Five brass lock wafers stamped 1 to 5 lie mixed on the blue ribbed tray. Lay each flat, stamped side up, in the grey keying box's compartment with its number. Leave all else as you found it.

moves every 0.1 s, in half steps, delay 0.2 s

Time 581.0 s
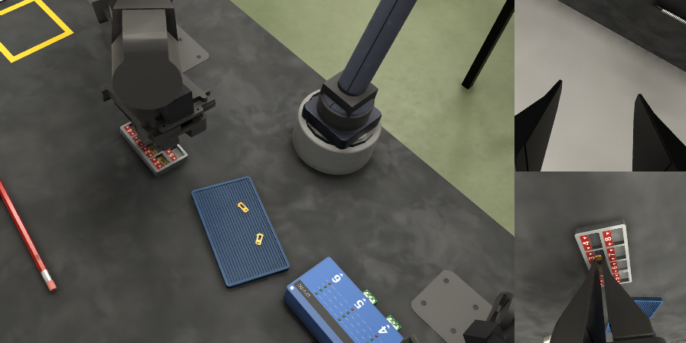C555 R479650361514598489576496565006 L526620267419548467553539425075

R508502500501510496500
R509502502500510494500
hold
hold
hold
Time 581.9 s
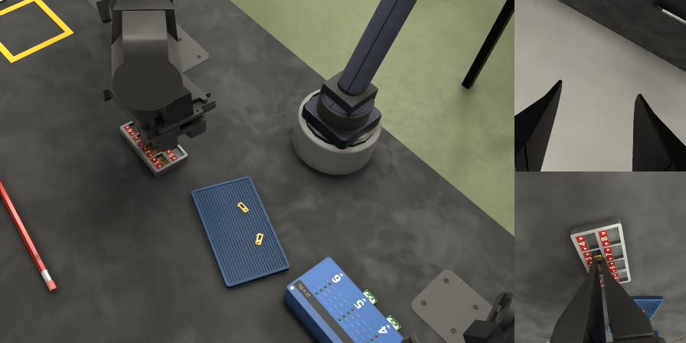C555 R480650361515598489578495563012 L526620267419548467553539425075

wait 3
R513478488493502496500
R529462477489506491500
R556444447477506484500
R582430415464504477500
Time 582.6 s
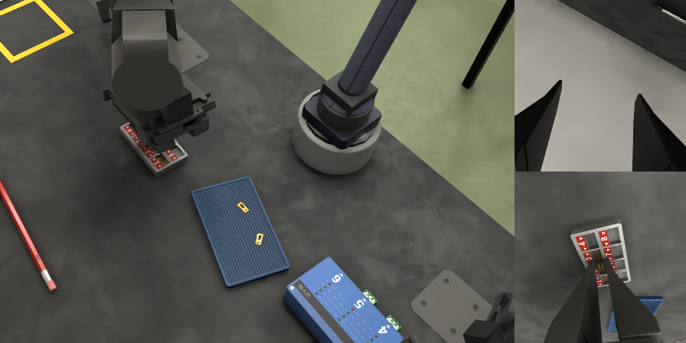C555 R480650361515598489578495563013 L526620267419548467553539425075

R606438397452500468500
R618458396443498460500
R620476402440498455500
R616490411439496453500
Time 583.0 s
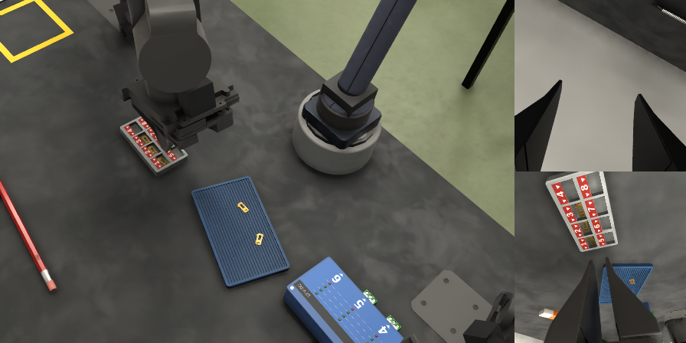C555 R490643352524594475577497564013 L526620267419548467553539425075

R603518436451496458500
R586538453463494465500
R566538467
R545534475
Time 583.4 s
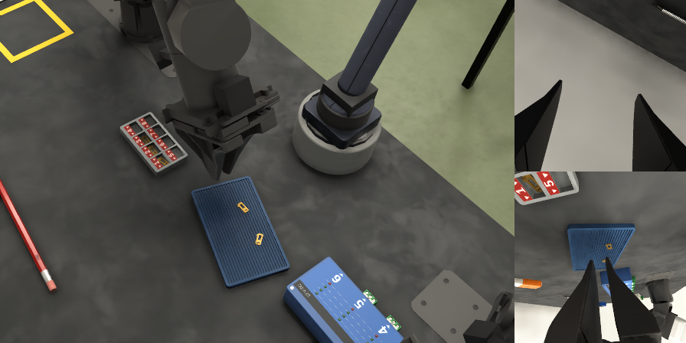C555 R503646344540581458575498566013 L526620267419548467553539425075

R531522483
R520512488493500490500
hold
hold
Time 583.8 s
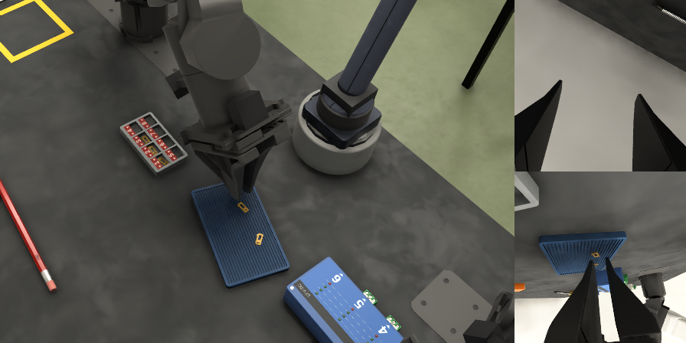C555 R507650342545576453574498567013 L526620267419548467553539425075

R509508493498496499500
R506512486496494501500
R504516484
R504516484497494503500
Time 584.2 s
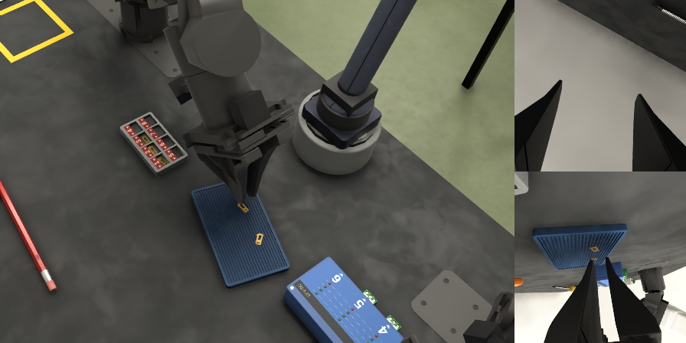C555 R508649340546574451574499567013 L526620267419548467553539425075

R504514486
R506510490496496501500
hold
hold
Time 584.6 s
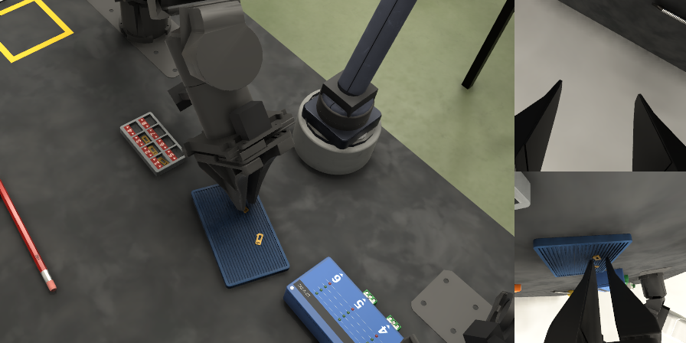C555 R508651339545575452573499568013 L526620267419548467553539425075

hold
hold
R501502498500498500497
R501498498500500500500
hold
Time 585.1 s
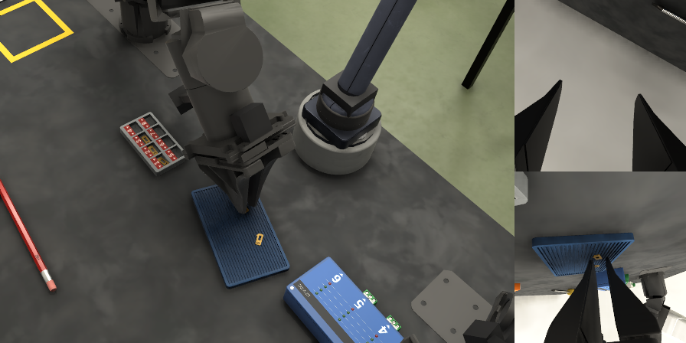C555 R509651339546575451573500568013 L526620267419548467553539425075

R501496498500500500497
hold
hold
hold
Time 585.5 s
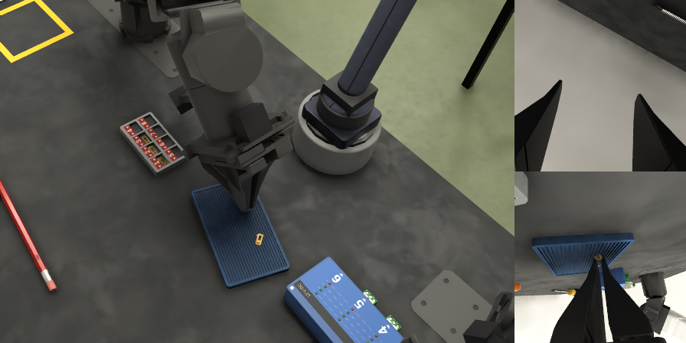C555 R509651339546574451573500568005 L526620267419548467553539425075

hold
R490486517507496504509
R475476536515492508500
R447458556521492517500
R422444572525492522500
R396444581529496529500
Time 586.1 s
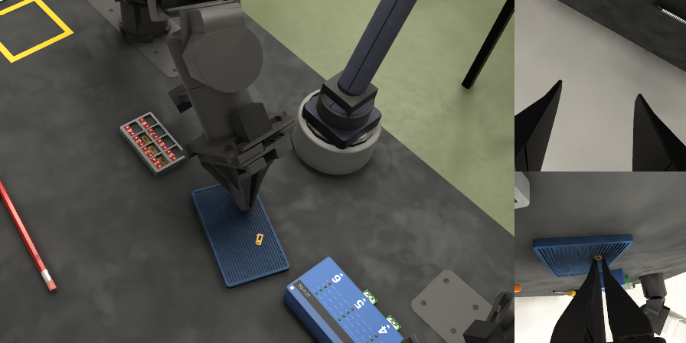C555 R507651341544577454573499568006 L526620267419548467553539425075

R381458596535496536500
R374482606542498538500
R373502610546500539500
R385516601548500536500
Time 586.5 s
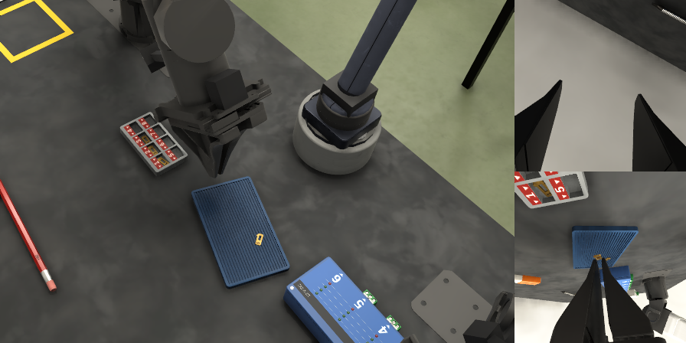C555 R495643347535584460573502568006 L526620267419548467553539425075

R405520585545500533500
R432518563536496525500
R456514542528496519500
hold
